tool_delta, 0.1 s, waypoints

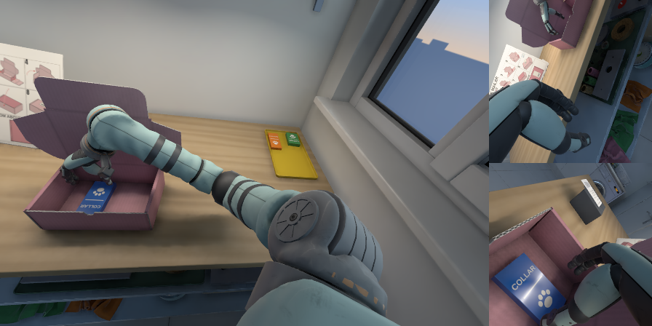R -324 437 345, -1 100 9, -100 0 -8, 68, tips 12 -1 105, 18 79 105, 3 80 106. L -569 359 -128, -23 97 7, -26 1 -97, 27, tips 12 -20 105, 18 -60 105, 4 -60 105. Base. Head -59 37. Camera 1316, 11 66 74, 99 -17 0

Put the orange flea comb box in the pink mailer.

R501463452500501499501t500500500i500500500m500500500 L500500500500500500501t500499500i500500500m500500500 B500500501 E501500
